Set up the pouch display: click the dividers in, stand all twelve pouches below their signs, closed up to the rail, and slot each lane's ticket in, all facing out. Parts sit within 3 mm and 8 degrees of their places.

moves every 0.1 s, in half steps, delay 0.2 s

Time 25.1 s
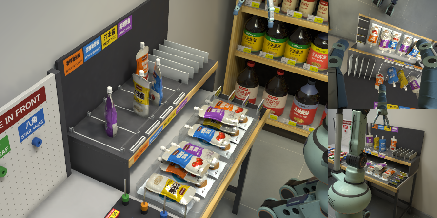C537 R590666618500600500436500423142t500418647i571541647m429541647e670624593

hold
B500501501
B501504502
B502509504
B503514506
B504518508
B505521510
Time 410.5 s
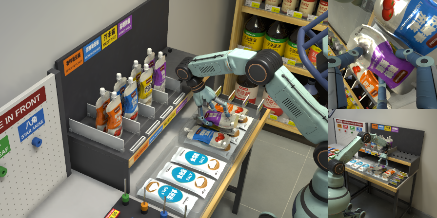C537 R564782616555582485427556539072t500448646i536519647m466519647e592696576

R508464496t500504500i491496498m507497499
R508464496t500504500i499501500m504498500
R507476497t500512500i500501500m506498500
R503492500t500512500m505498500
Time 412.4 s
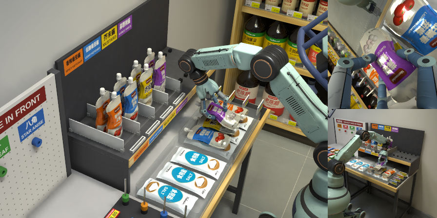C537 R566772615555582485427556539047t500476646i536519646m475514646e595691574

R512474494511498533500t500502499m506497498
R516464494516496546500m507497498
R520458492517496554500t500502499
R521460491516496556500
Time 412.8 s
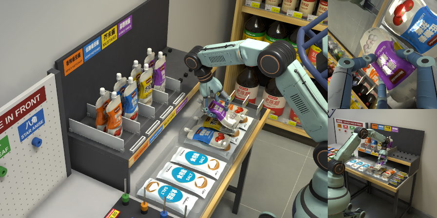C537 R567770615543590490420544540045t500476646i536519647m475513646e602682570

R520458492517498554500
R519452494519500556500
R516444494517500549500
R510438493514500539500t500501500
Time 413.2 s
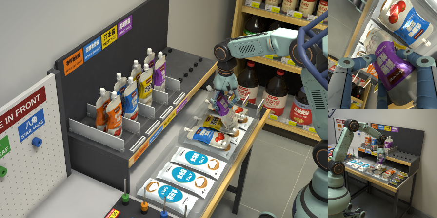C537 R571762613504600502409503541044t500477645i535519647m476512646e622664555

R497432493509502529500t500501500i493497499
R486430492508502520500
R465430490505502514500t500501500i492497499
R446428486505502511500m507499498
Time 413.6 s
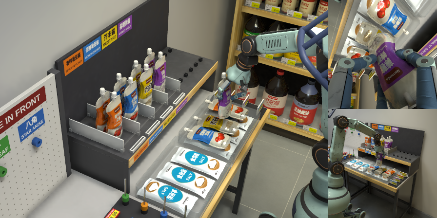C537 R572749612474596512413471540042t500478645i535518647m476511646e637657541

R427428485505504511500t500501500
R418430483506504512500t500502500
R413434487508502513500
R414442490507502515500m507499498
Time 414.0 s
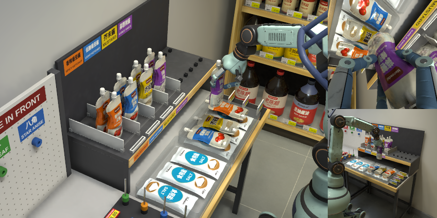C537 R561734609466592517417462541041t500479645i534518647m477510646e639656537

R415454498507502515500i492497498
R415464508507502515500
R420478519508502516500m507499498
R427490526508500516500
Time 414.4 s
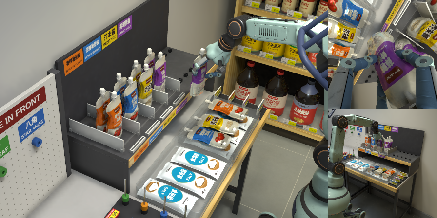C537 R542722607458588522422452540040t500480645i534518647m477510646e636657541

R435498529507500515500
R447504529505500514500t500502499
R463504520505500511500
R479502512
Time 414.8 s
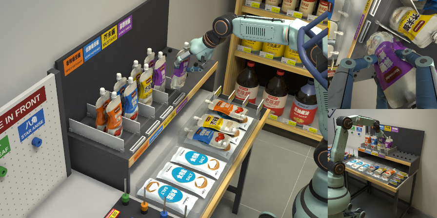C537 R525719612449582527427443538039t500480646i534517647m477510646e628660546

R492498504
R499498502t500501500
hold
hold
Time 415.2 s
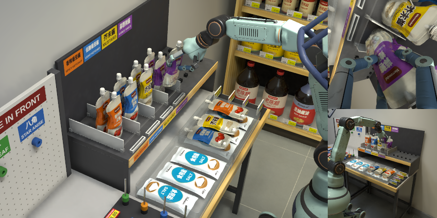C537 R519719616446579528430439537039t500480645i534517647m477510646e624662549

hold
hold
hold
hold
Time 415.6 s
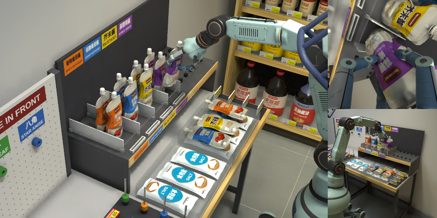C537 R519719616446579528430439537039t500480645i534517647m477509646e624662549

hold
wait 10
R499500502500496500500
R498504503500494497500
R496508505498490496500
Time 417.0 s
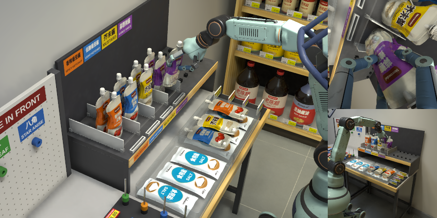C537 R519719616446579528430439537039t500480645i534517647m477509646e624662549

R494510508498488496500
R495510511497486493500
R495514511497484493500
R496512509497486493500
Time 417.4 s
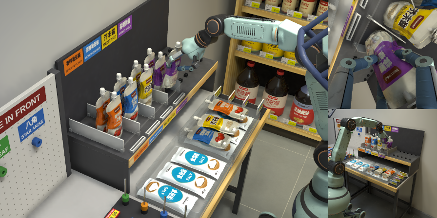C537 R518721617446581523425441532039t500480645i534517647m477509646e622663551

R497510508496488495500
R496508505498490496500
R496504505500494497500
hold
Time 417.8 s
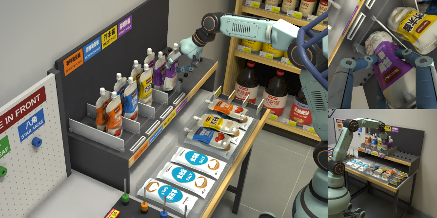C537 R517724619448584516420446525039t500480646i534517647m477509646e618666555

hold
hold
hold
hold
hold
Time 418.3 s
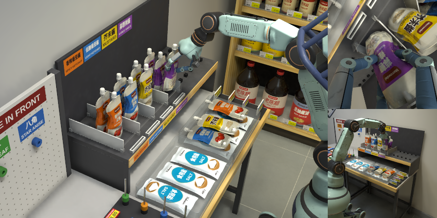C537 R517725619449585515419447524039t500480646i534517647m477509646e617667556

hold
hold
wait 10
R502502501500496500500
R502508501500492500500
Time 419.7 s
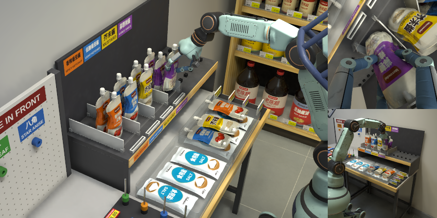C537 R517725619449585515419447524039t500480646i533517647m477509646e617667556

R502518501500492500500
R500530500500494500500
R501536498500496500500
R501536498
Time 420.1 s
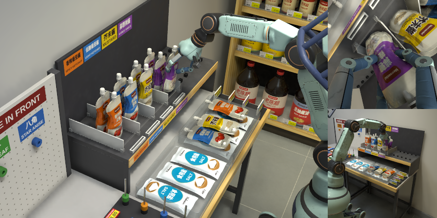C537 R517727619449585513418447520039t500480646i533517647m478509646e616667557

R501530498
R500524500
R500516500
R500510500
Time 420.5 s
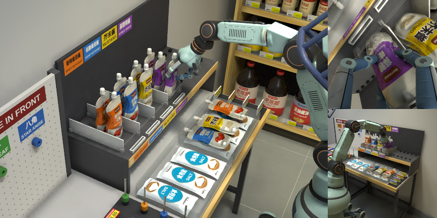C537 R517735619448585512417447519039t500480646i533517647m478509646e616668558

R501504498
hold
hold
hold
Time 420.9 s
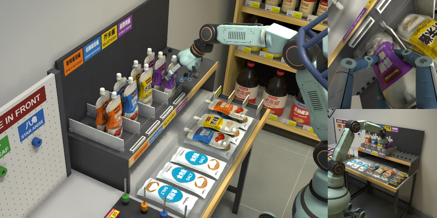C537 R517737619448585512417447519038t500480645i533517647m478510646e615668558

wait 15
R500502500
R499502502t500498500m504500499
Rt500493501i493498499m500503500
Rt500490502i493498500m497505501
Rt500491501i492498500m497505500
Ri492497500
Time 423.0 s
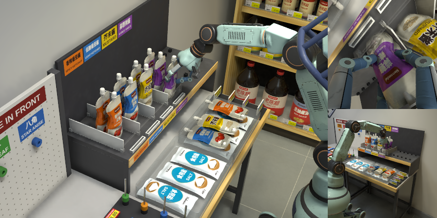C537 R517738619448585512417447519042t500477646i533517647m476511646e615668558

Rt500495500i494498499m498504500
Rt500497500i494498499m498504500
R500502503t500495500i497500498m496505499
Ri498500498
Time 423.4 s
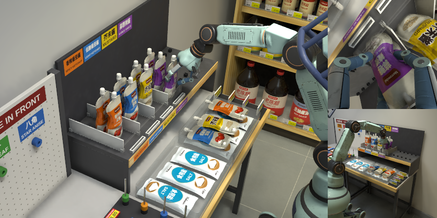C537 R517738619448585512417447519050t500469647i530517648m471516647e615668558

R500502503
Ri498499499
R500502500t500497500i501500499m497502500
Rt500497500
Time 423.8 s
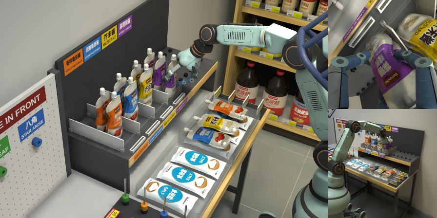C537 R517738620448585512417447519057t500464647i531518646m467520646e615668559

R503502500t500494500i504502500m495503500
Rt500496500i503502500
R503502500t500494500i506503500m495502500
R503502500i505502500m498500501
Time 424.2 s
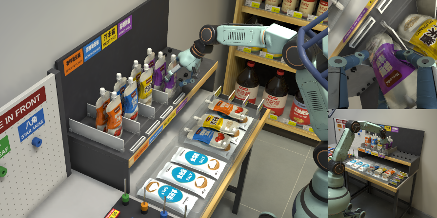C537 R517738619448585512417447519066t500460647i535520646m464522646e615668558

R502502497t500494500i507503500m496501501
R502502497
R502500497t500494500i507503500m496502500
R501500498t500496500i504502500
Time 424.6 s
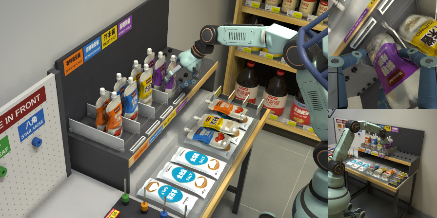C537 R518739619448585512417447519078t500454647i542524646m459523647e615668558

R501500498t500494500i503502501m495503500
R501500496t500496500
R501500496t500495500i503502500m495503500
R502500497t500496500
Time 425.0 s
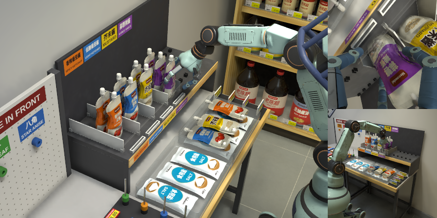C537 R518739619448585512417447519090t500447647i547527647m455526647e616668558

Rt500496500i503502500m496502500
R502502497
R502502497
R511500495498500499500
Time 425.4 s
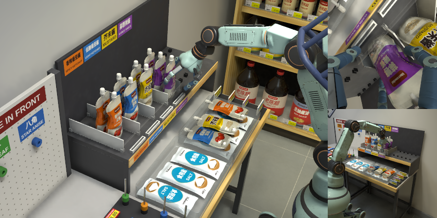C537 R518739618448585512417447519098t500443647i550528647m451528647e616667557

R522498494498500496500
R532492493
R536486491500500497500
R534486490500500497500
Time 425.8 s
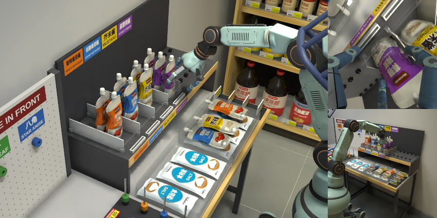C537 R522739617450586511417448519100t500442647i550529647m450529647e618666556

R527488493500500497500
R517492497
hold
hold
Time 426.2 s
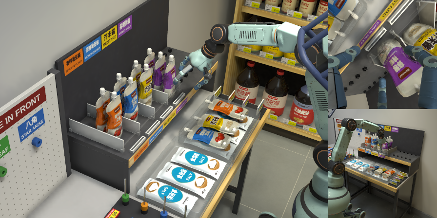C537 R528736615451586511416449519100t500442647i550529647m450529647e622663553

hold
hold
hold
hold
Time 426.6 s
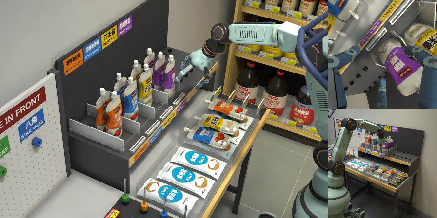C537 R529736615451586511416450519100t500442647i550529647m450529647e623663553

hold
hold
hold
hold
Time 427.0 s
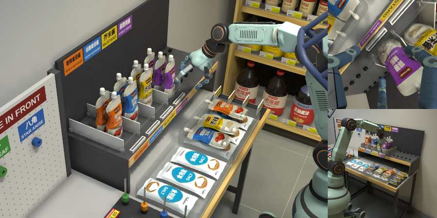C537 R529736615451586511416450519100t500442647i550529647m450529647e623663553

hold
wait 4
R502502501500500497500
R509510501496502492500
R519522501494502484500
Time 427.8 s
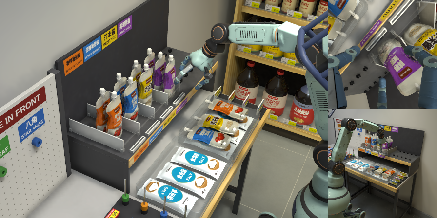C537 R529736615451587511416450519100t500442647i550529647m450529647e623663553

R533538502490504473500
R548554502485508462500
R559568503482512450500
R565574505481512444500
